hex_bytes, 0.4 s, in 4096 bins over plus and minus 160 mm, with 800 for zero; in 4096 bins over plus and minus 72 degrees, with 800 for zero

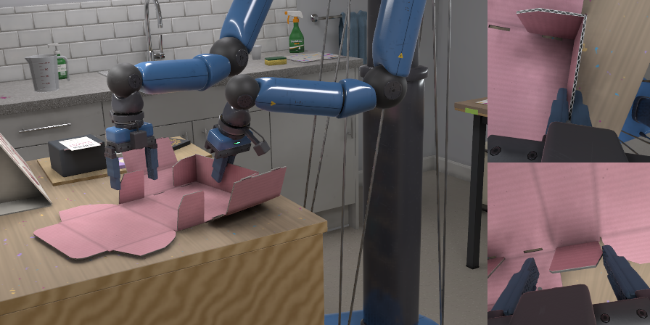R -270 431 1384, -1 100 0, -76 -1 -65, 86. L -79 444 1425, -28 91 32, 77 1 64, 7. Base. Camera 484, -2 28 96, 100 5 0

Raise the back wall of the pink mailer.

8026A06DA800800800171800800800800800800FE4800800800
